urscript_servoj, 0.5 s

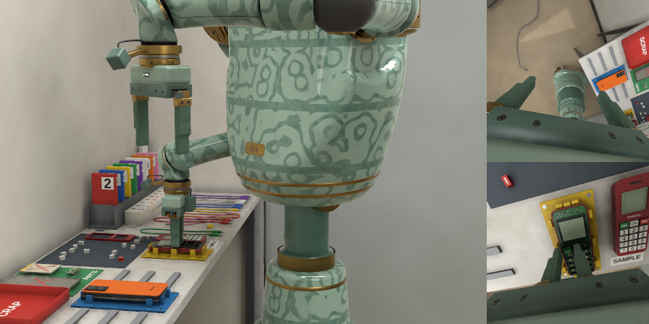R joints -39 3 16 119 41 -95 63, 120 -337 40, 1 -1 -100, -74 -67 0, 21. L joints 90 34 -89 102 124 -109 103, 441 135 360, 0 0 -100, 0 -100 0, 110. Torso joints 500. Base. Camera 1001 1070 503, -60 -78 -16, -79 61 0
servoj([-0.6846, 0.0495, 0.2865, 2.0803, 0.7162, -1.6599, 1.1070]) # right
rq_move(205) # right
servoj([1.5666, 0.5886, -1.5604, 1.7751, 2.1565, -1.9080, 1.8010]) # left
rq_move(0) # left
set_torso([0.500])
set_base([0.000, 0.000, 0.0000])

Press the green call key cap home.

servoj([-0.6915, 0.0454, 0.2958, 2.1186, 0.7369, -1.7006, 1.1220]) # right
set_base([0.000, 0.000, -0.0001])
